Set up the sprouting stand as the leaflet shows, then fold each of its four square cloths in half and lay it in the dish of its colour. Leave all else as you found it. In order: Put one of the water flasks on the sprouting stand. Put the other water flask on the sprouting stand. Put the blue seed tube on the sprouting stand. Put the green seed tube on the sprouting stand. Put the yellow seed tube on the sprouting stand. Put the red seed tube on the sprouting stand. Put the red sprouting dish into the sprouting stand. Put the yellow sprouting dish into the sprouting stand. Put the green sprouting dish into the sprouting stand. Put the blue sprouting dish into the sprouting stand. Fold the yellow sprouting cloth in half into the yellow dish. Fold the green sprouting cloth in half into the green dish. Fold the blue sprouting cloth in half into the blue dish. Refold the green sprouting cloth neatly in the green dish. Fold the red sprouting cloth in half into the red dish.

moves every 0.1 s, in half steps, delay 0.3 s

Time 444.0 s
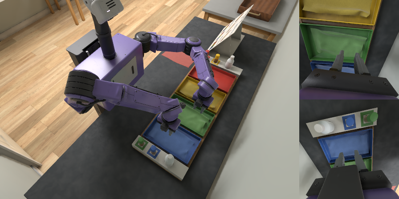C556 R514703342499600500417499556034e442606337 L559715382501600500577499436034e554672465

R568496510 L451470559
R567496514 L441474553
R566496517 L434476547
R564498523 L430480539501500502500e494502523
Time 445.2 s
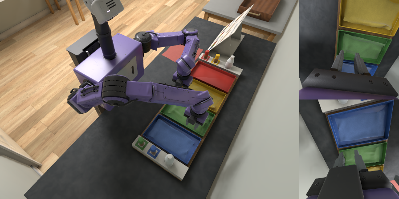C556 R545701351500600500418500557034e465620344 L533702403500600500582499443034e552670481

R529500545 L446496461
R522500535 L458498470
R516500525 L469498477
R510500515 L481500487
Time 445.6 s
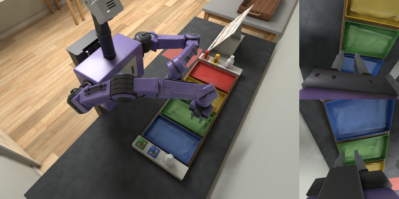C556 R552701359500600500418500557034e471624350 L522701396500600500582500443034e554671470

hold
hold
hold
hold
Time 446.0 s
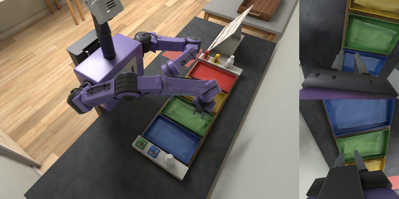C556 R555701364500600500418500557034e473627354 L516701392500600500582500443034e554671462

Re501504488
Re502508478
Re502512469
hold
hold
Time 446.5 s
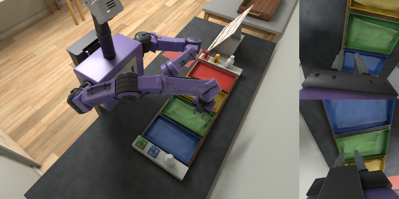C556 R555701364500600500418501557034e474627354 L515701392500600500582500443034e554671462

hold
hold
hold
B499500496
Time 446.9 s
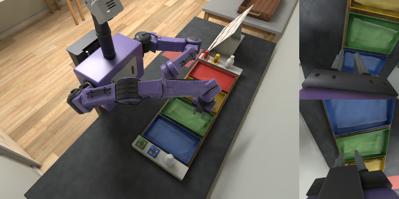C556 R555701364500600500418500557034e474629350 L515701392500600500582500443034e554671462

B497500489
B494500480
L498498499 B492500473
R496498499500502500500 B490500466
R497498497 B488500458
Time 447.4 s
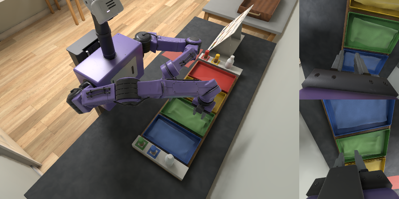C556 R554702363500600500418500558034e473629350 L515701391500600500581500442034e554671461

L499500498 B486501451
B484501445
B483501439
B481501434
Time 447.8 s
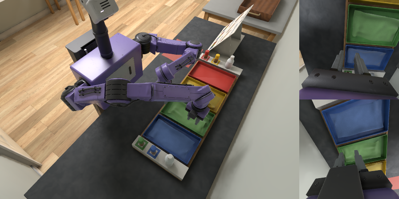C556 R545701355500600500424500565034e463629349 L508701386500600500576500435034e553671452

B479501428
R498500499 B478502424
B477502419
B476502416
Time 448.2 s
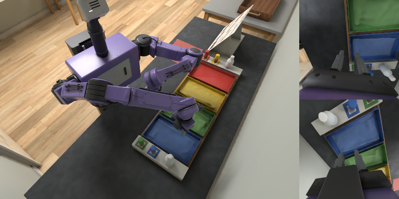C556 R526701341500600500437500577034e444629349 L495701378500600500564500423034e551671436

B475502415
B474502412
B474502411
B474502409
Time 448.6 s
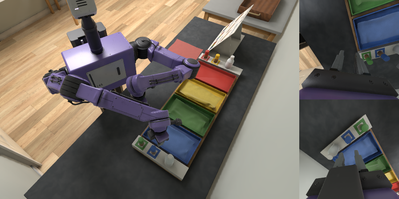C556 R497701328500600500455500589034e419629354 L476701371500600500545500411034e543671415

B474502409
B474502410
B474502412
B475502413
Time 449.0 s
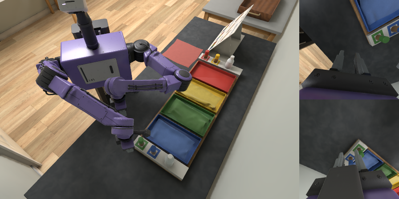C556 R463701322500600500479500598034e394629367 L453701369500600500521500402034e529671395

B475502416
B477502419
B478502423
B479502428
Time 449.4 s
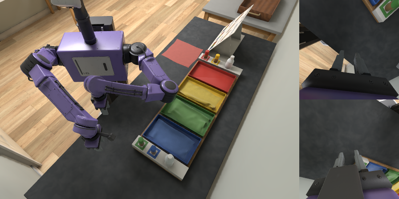C556 R429701324500600500504500600034e373629385 L431701372500600500496500400034e511671378

B480502434
B482502439
B484501445
R502500499 B486501451
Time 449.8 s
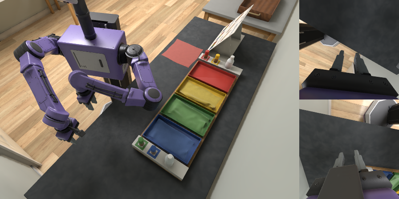C556 R399701333500600500526500597034e359629405 L412701380500600500474500403034e491671368

B488501458
B490501464
B492501472
L502500499 B494501480
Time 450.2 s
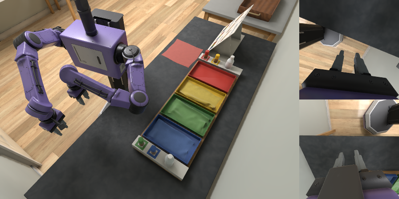C556 R380701344500600500541500591034e351629421 L400701388500600500459500409034e476671364

R502500499 B496501487
B497501495
B492501499
B480501500
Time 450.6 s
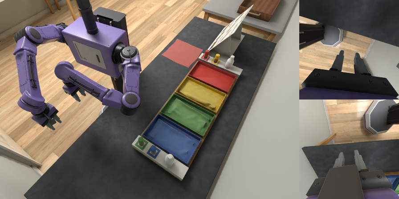C556 R371701351500600500548500587034e348629430 L394701393500600500452500412034e468671362

B465501501
B452500505
B443500507
B437500506
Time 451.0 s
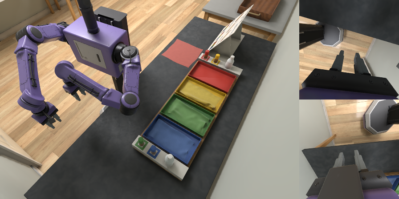C556 R370702354500600500550500587034e350629434 L394702395500600501450500413034e468671365

B434500504
B435499505
B439499504
B448499503
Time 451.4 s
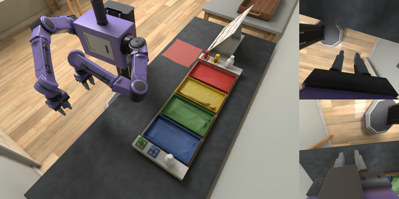C556 R382701374500600500550500587034e360629453 L405701416500600500450500413034e479671384

B459499501
B473499501
B487499501
B496499502
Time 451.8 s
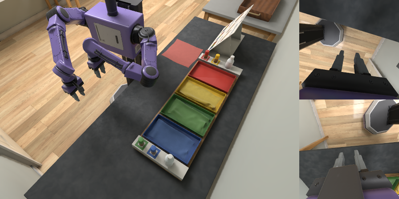C556 R394701396499600499549501587034e372629474 L418701438500600500451500413034e491671406

B499499507
B497499516
B495499525
R505498503500498500500 L505498503 B494499533
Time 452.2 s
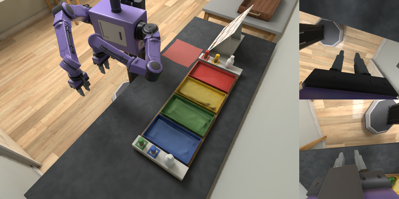C556 R398701401500600499548501587034e376629480 L421701444500600500452500412034e496671413

R506498502 B493499540
B491499548
B489499555
B489499561
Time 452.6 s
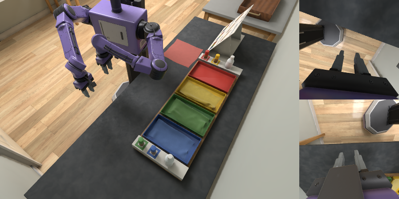C556 R407701400500600500543500590034e380629477 L428701444500600500457500410034e504671418

R503498503 B488499567
B487499572
L500500500 B485498576
B485498580
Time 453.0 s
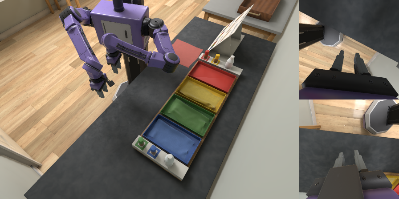C556 R429701399500600500528500596034e390629472 L442701445500600500471500404034e521671431

L501498502 B484498583
R501498502 B484498586
B484498588
B484498589
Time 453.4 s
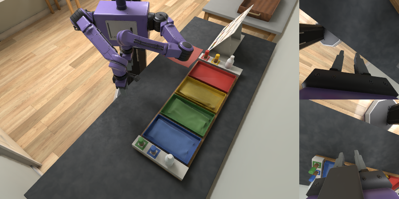C556 R459701404500600500507500600034e406629466 L462701452500600500493500400034e543671455

B483498589
B483498589
B484498588
B484498587
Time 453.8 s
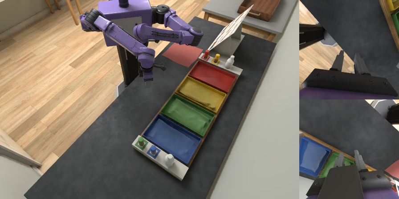C556 R492701417500600500482500598034e425629465 L484701465500600500517500402034e560671488

B484498585
B485498581
B486498577
B487498573
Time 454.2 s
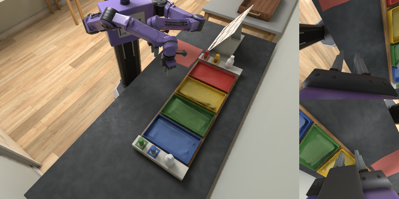C556 R521701439500600500458500591034e444629468 L501701483500600500541500409034e569671524

B488498568
R499500498 B489498562
B490498556
B491498550
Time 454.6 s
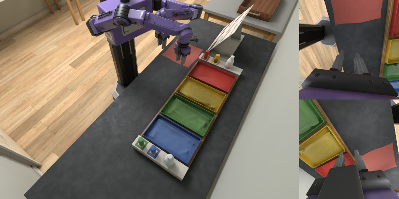C556 R541701464500600500439500579034e460629475 L512701502500600500560500420034e570671557

B492498543
R499500498 L499500498 B494498536
B496499528
B497499521
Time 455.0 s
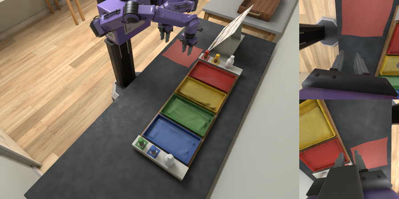C556 R552701484500600500427500568034e470629482 L517701517500600500573500431034e565671581

B498499514
R499500498 L499500498
hold
hold
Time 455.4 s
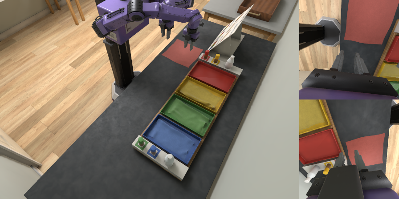C556 R556701495500600500422500562034e475629486 L519701525500600500578500437034e561671593

hold
hold
hold
hold
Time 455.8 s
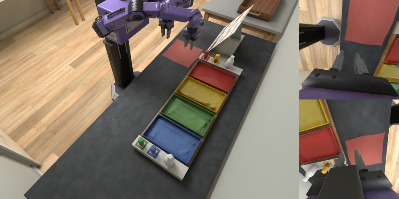C556 R557701496500600500421500561034e475629486 L519701525500600500579500438034e561671594

L500500500
hold
hold
R499510502 L499510502 B500500500
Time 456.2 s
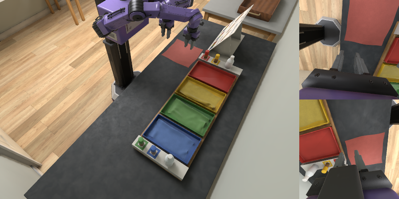C556 R557701496500600500421500561034e475629486 L519701525500600500579500438034e561671594

R501520502 L499520502
R501536502500498500500 L499536502500498500500
R503548505 L501548502
R503558505 L501558504
R504564507500498500500 L500564506500498500500
R504566507 L500566506
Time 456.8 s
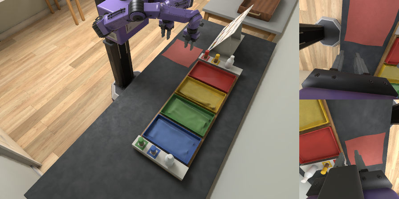C556 R557704496500600500421500561034e476630486 L519704526500600500579500439034e561672594

R504568507500498500500 L500568506500496500500
R505568505500498500500 L501568504
R505568505e515538498 L501568504
R503568505500498500500 L501568504500498500500
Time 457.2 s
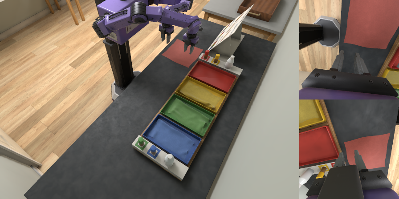C556 R558714497500600500420500560034e478634487 L519714526500600500580500439034e560678597

R504568507 L503568505
R502568507500496500500 L500568506500498500500
R502568507 L501568504
R503562505 L499562504500498500500
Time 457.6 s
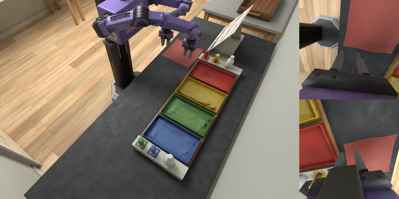C556 R558725498499600500420500560034e481640487 L519725527500600500580500441034e559684599

R502554501 L501554502
R500542500 L499542502
R500530500 L500532500
R500524500 L500524500
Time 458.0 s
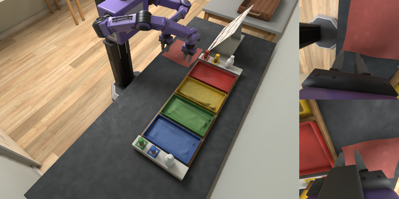C556 R559736499499600500419499558034e483647488 L520736528500600500581500441034e558689602

R500522500 L500522500
R500522500 L500522500
R500520500 L500520500
R500518500 L500518500
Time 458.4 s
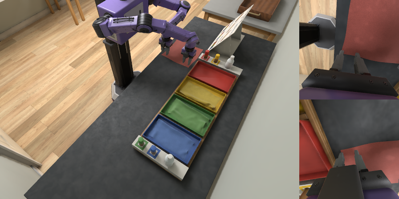C556 R559742499499600500419499558034e485650489 L520742528500600500581500442034e557692603

R500514500 L500514500
hold
hold
hold
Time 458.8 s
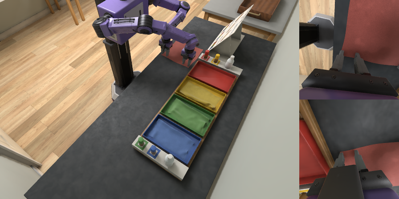C556 R559745499499600500419499558034e485652489 L520745528500600500581500442034e556693603

hold
R498502499 L498502499
R500504500 L498504499
R500506500 L498506499
R500508500 L500508500
R500508500 L500508500
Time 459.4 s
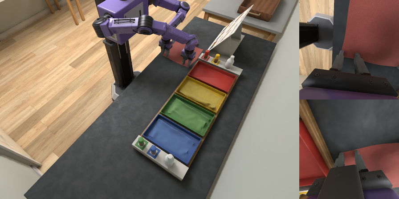C556 R559746499499600500419500558034e485653489 L520746528500600500581500442034e556694604

R498510499500500500497 L500508500
L500508500500500500497
R498508499500500500500 L500508500500500500490
L500508500500500500490
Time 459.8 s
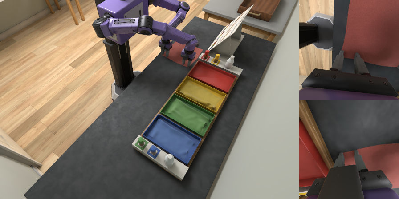C556 R559747499500600500419500558034e485654489 L520747528500600500581500442034e556694604

L500508500500500500490
L502506499500500500509
R498508501500500500503 L505506497
R495506503500500500497 L505506497500500500497
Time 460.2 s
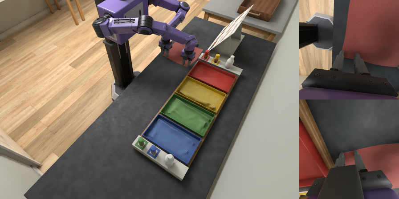C556 R559747499500600500419500558031e485654489 L519747528500600500581500442025e556694604

L505506497500500500500
R495508503499500502495 L505506495500500500494
R495508503 L507506496
R495506503500500500496 L508506494500500500495
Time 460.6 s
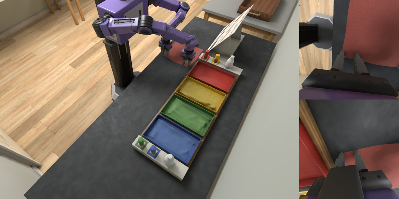C556 R559747499500600500419500558029e485653489 L520747528500600500581500442030e556694603

R495506505 L508506494
R495508505500500500495 L508508494500500500496
R495508505 L510506494
R495508503501500502497 L510506494500500500496
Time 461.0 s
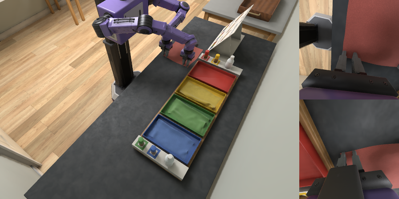C556 R558747500500600500419500558021e485653489 L520747528500600500581500442020e556694603

R493508504 L510506492
R495508505501500502494 L510506494498500499494
R492508506500498500494 L510506492498500499494
R495508505500500500495
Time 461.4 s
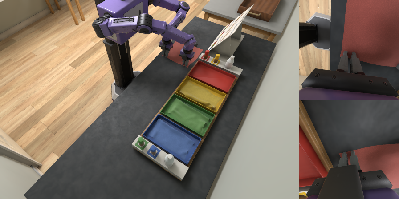C556 R557747500500600500419501558013e485651489 L521747527500600500581500442013e556694603

L507506496500500500495
R498508501
hold
hold
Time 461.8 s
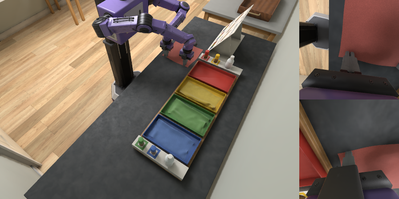C556 R557747501501600500419501558000e485650489 L522747526500600500581500442003e556694603

hold
R498504501 L502504499
R498498501501498502500 L502500499
R498494501 L502496499
R499490502501500502523 L502494501499500498516
R499486502 L499492502
R497484503499500502524 L499490504500500500520
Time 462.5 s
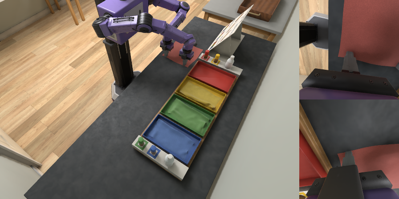C556 R556747501500600500419501558000e485650489 L522747526500600500581500442000e556694603

R497486505 L499492504500500500500
R497490503500500500500 L499494502
hold
hold
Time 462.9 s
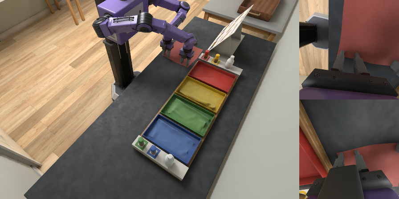C556 R556745501499600500419499558036e484649489 L522746527500600500581499442036e556693603

hold
hold
L498504501
L497506503
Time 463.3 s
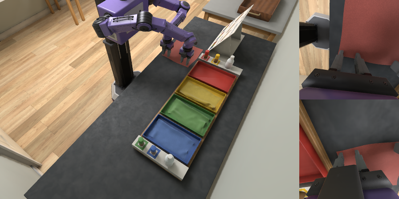C556 R556744502499600500419499558036e484648489 L522745527500600500581499442036e557693603

L497508503
L497506503
hold
hold
L500502500
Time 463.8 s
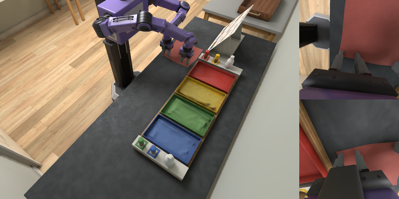C556 R556744502499600500419499558036e484648489 L522746527500600500581500442036e556693604

hold
hold
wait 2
L500502500
L500504500
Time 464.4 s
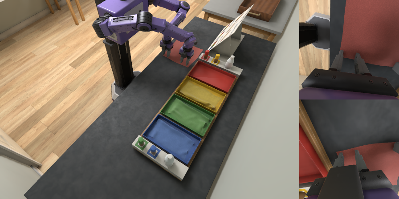C556 R556744502499600500419499558036e484648489 L522747527500600500581500442036e556694604

L500508500
L500508500
L500510500
hold
L500508500
L500506500
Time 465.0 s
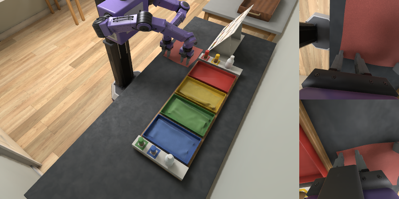C556 R556744502499600500419499558036e484648489 L522747527500600500581500442036e556694604

hold
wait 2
L500504500500500500495
hold
L500506500500500500496
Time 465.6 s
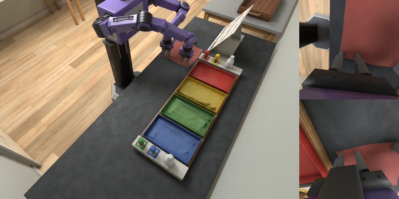C556 R556744502499600500419499558036e484648489 L522747527500600500581500442036e556694604

hold
L500506500500500500495
hold
L500506500500500500495
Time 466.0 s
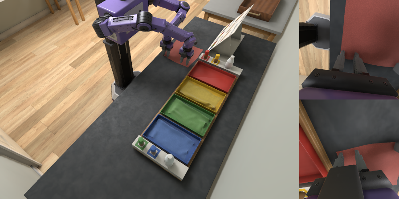C556 R556744502499600500419499558036e484648489 L521747527500600500581500442028e556694604

hold
L502506501500500500495
hold
L502506501500500500497
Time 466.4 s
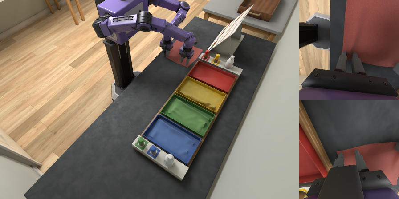C556 R556744502499600500419499558036e484648489 L521747527500600500581500442020e556694604

hold
L502506501500500500493
L502506501500500500493
L500506500500500500495
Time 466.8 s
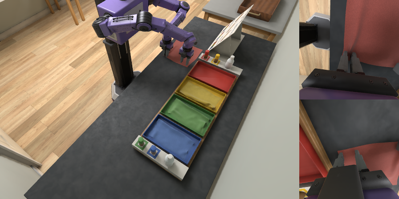C556 R556744502499600500419499558036e484648489 L521747527500600500581500442014e556694604

hold
hold
hold
hold
